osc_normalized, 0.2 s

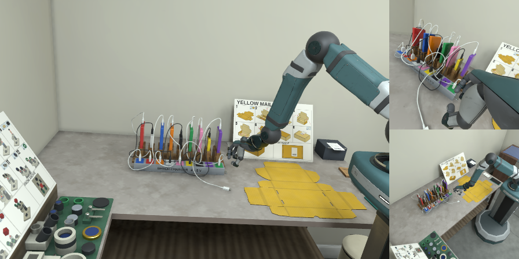R 405 -456 99, 38 1 -93, 16 -99 5, 18, tips 17 24 106, 17 70 108, 6 43 74. Base. Camera 719 731 707, -12 -92 -37, -99 9 10

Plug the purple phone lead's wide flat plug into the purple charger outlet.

[0.030, 0.008, -0.162, -0.001, 0.001, 0.009, 0.63, 0.000, 0.000, 0.000, 0.000, 0.000, 0.000, 0.000, 0.000, 0.000, 0.000, 0.000, 0.000]
